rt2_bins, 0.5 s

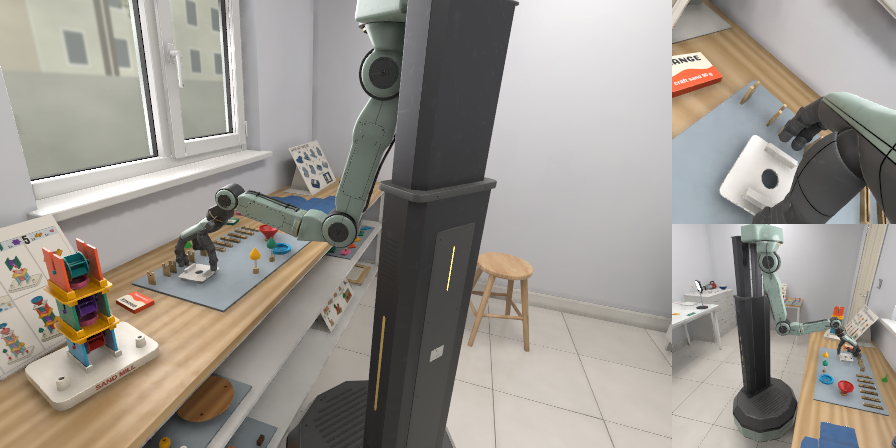R 481 380 54, 0 0 -100, 78 63 0, 91, tips 20 1 148, 31 111 150, 8 111 150, -13 49 80. Base. Camera -619 632 595, 76 -55 -35, -57 -82 4

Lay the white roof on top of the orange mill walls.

0 128 127 118 128 128 128 61 128 128 128 128 126 128 128 126 128 128 128 128 128 128 128
